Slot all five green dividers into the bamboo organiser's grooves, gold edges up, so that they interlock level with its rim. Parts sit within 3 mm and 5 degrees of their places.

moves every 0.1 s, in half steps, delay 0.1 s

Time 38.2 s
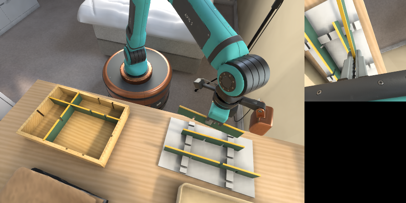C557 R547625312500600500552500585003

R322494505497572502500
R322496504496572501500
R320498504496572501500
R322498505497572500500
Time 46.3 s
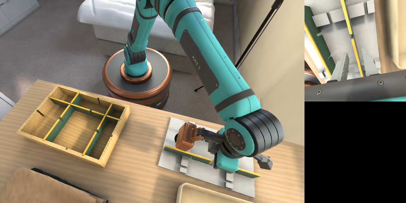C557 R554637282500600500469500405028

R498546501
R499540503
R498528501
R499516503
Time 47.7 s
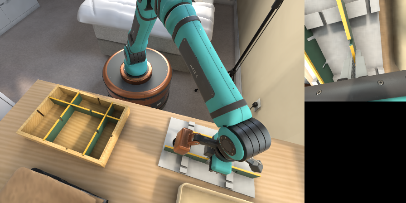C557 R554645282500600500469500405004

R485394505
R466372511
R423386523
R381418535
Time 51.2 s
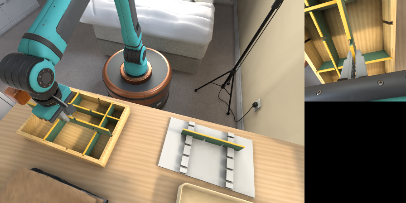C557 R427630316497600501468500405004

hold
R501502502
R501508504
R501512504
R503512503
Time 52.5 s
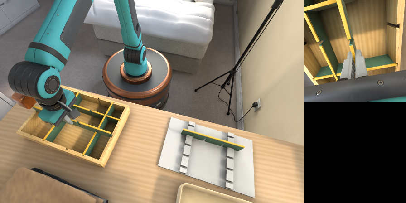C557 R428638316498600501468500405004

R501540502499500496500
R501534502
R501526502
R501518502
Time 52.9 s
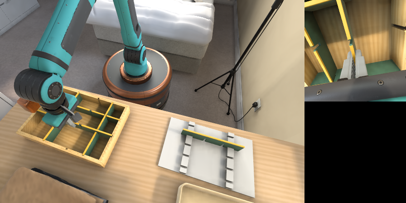C557 R428644316500600500468500405004

R501510502
hold
hold
hold
R501500502500500500525
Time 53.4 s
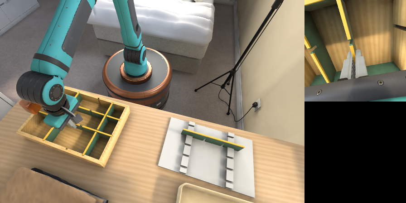C557 R428645316500600500468500405004

hold
hold
hold
R503478501
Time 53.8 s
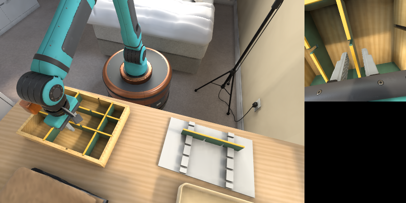C557 R428646316500600500468500405029

R506444500
R535420497
R582414493
R631432487
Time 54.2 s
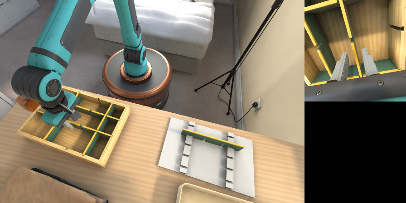C557 R431637316500600500468500405029

R664458484
R682478482
R688492482
R690496481
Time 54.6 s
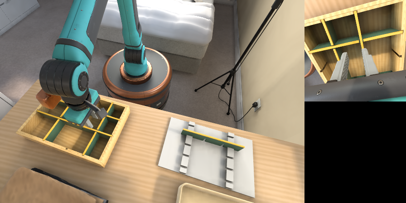C557 R456632313499600500468500405029

R692498481
R692498481499498498500
R692500481
R692500481
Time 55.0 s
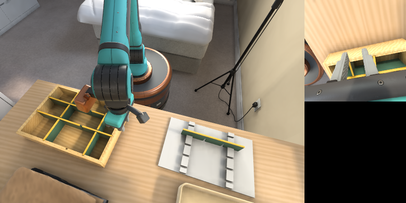C557 R485631310499600500468500405029

R690500482
R690498483
R690498483
R692498480
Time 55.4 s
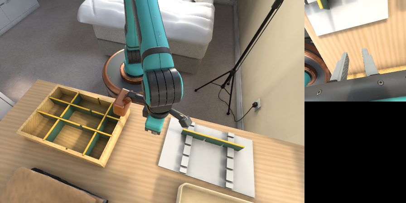C557 R514631307499600500468500405029

R692500480
R690502481499498498500
R686506482
R665514483
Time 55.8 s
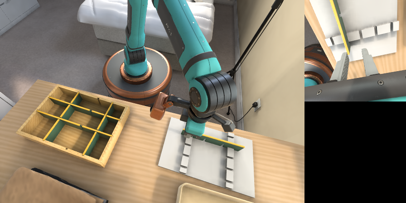C557 R545632303499600500469500405029

R635524487
R592526491
R551520496
hold
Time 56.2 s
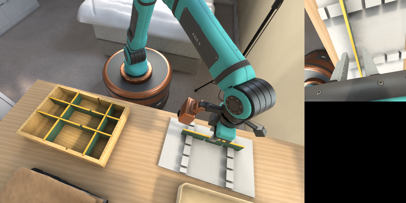C557 R560636302499600500469500405029

hold
hold
hold
hold
hold
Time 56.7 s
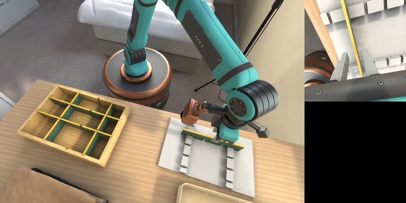C557 R561636302500600500469500405029

hold
R496496501
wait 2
R497510503
R497526503
R497540503
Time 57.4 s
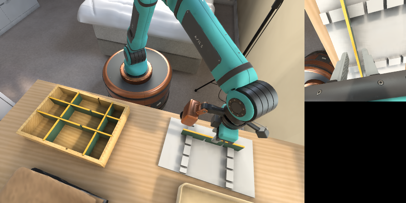C557 R560637302500600500469500405029

R498546501
R498540501
R498528501
R499516503
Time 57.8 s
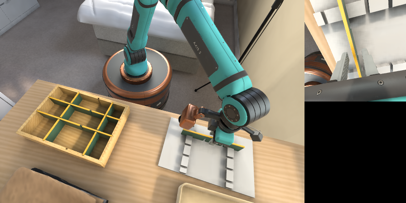C557 R560644301500600500469500405029

hold
hold
R499498503500500500471
hold
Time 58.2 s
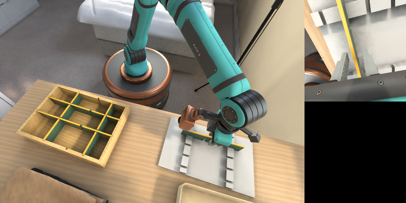C557 R560645302500600500469500405020

hold
hold
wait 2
R498470501
R496438501
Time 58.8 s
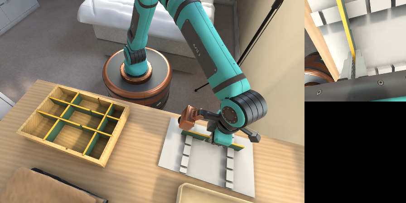C557 R560645302500600500469500405003

R489398504500496500500
R473376507500490500500
R432388511500476500500
R390416517498460501500
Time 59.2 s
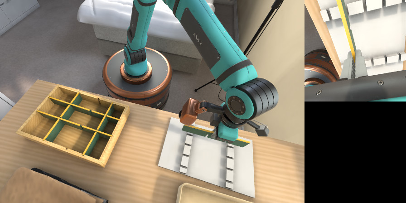C557 R555628302500600500476500403003

R353452522498448501500
R333476525498442500500
R326488525498438500500
R325494526498438502500
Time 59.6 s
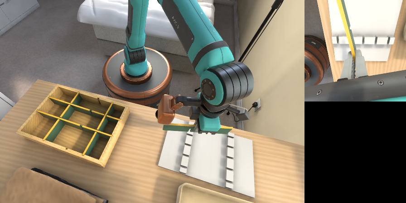C557 R534624305500600499501499400003

R324496526498436502500
R323498525498438504500
R323498525497438504500
R323498525497438503500
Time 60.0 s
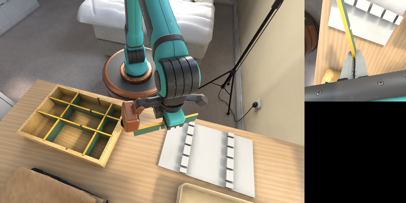C557 R508624308500600498534498406003

R322498527499436504500
R323498527498436504500
R322498527500436504500
R323496525498436503500
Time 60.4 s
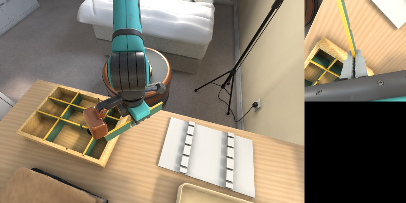C557 R482624312500600498563498422003

R322498526499436504500
R324500525499438504500
R330504525498440504500
R340514522498444504500
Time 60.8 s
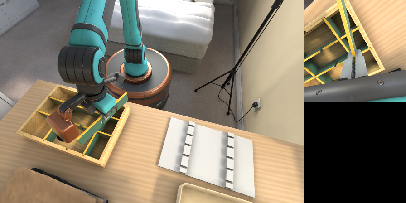C557 R455624316500600497585499447003

R371526520498454504500
R405536514499466503500
R445532509499480503500
hold
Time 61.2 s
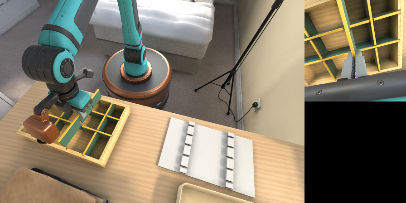C557 R438629318499600496594499466003

hold
hold
hold
hold
hold
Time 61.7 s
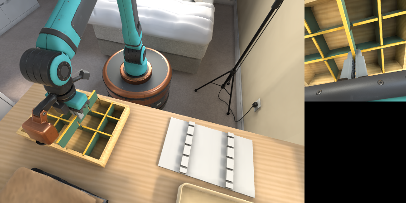C557 R437630318499600496594500467003

hold
R503498501
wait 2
R503502501
R503508503
R503512503
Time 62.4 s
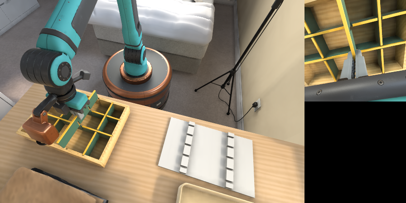C557 R437631318499600496594500467003

R503514503
R501512504
R502512506
R502514506
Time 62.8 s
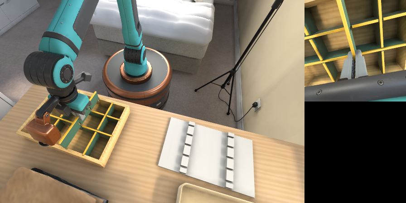C557 R438633318499600496595500467003

R501518504
R501524502502500499500
R500530500504500499500
R500538500506500498500
